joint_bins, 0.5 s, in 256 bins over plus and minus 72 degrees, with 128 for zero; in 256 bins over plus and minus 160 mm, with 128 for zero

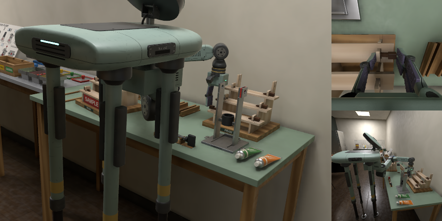R joints -60 105 74 113 70 98 123, 650 6 106, 0 1 -100, 0 100 1, 51. Torso joints 617. Base. Camera -803 -829 594, 75 58 -31, 62 -78 6

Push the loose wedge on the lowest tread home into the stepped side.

130 128 128 128 128 128 126 43 128 128 128 128
